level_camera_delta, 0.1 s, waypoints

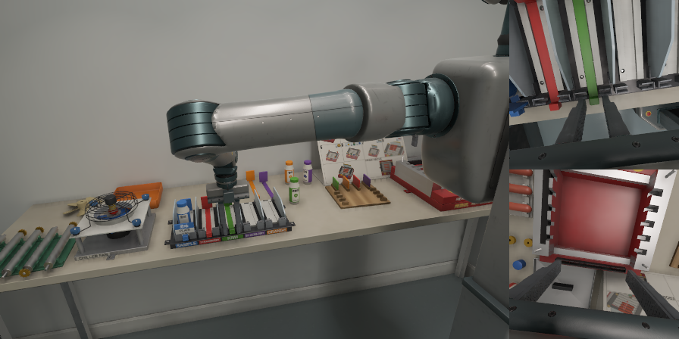R 737 432 1274, 0 100 0, -98 0 -18, 128. L -107 558 854, 1 100 0, 98 -1 17, 32. Base. Camera 601, -2 38 93, 100 6 0

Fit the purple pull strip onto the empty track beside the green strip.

R501500500500500500500 L500492500501500500500 B500499500
